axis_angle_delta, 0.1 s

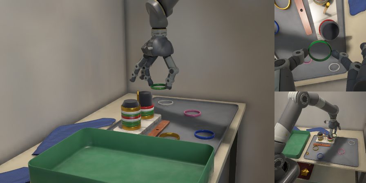R 686 -117 156, 1 0 -100, 100 -3 1, 63, tips 0 -45 176, 30 111 167, 0 41 178, -30 110 168. Camera -20 888 433, 61 -75 -25, -78 -63 -2

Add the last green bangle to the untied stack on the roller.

position: 1.8 3.2 0.0; rotation: 0.00 0.00 1.00 4.0; gripper: 4.8; thumb: 0.0 0.3 -0.1; index: 0.0 0.0 0.0; middle: 0.0 -0.5 -0.1; ring: 0.0 0.0 0.0
